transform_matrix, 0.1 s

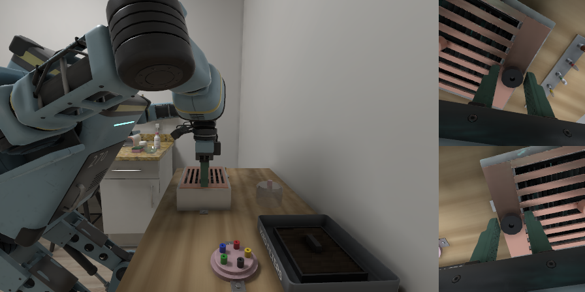R 429 -100 887, 0 0 -100, 2 100 0, 35. L 433 87 889, 1 0 -100, -21 98 0, 35. Base. Camera 424 -684 1093, 8 98 -18, 100 -8 2
right matrix: -1.000 0.019 0.000 0.429 0.019 1.000 0.001 -0.100 0.000 0.001 -1.000 0.887; gripper: 0.035
left matrix: -0.978 -0.208 0.007 0.433 -0.208 0.978 -0.002 0.087 -0.006 -0.003 -1.000 0.889; gripper: 0.035
base: 0.000 0.000 0.000

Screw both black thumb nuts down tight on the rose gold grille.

right matrix: -0.888 -0.461 -0.001 0.429 -0.461 0.888 0.001 -0.100 0.000 0.001 -1.000 0.888; gripper: 0.042
left matrix: -0.760 -0.649 0.007 0.432 -0.649 0.760 0.002 0.087 -0.006 -0.003 -1.000 0.889; gripper: 0.042
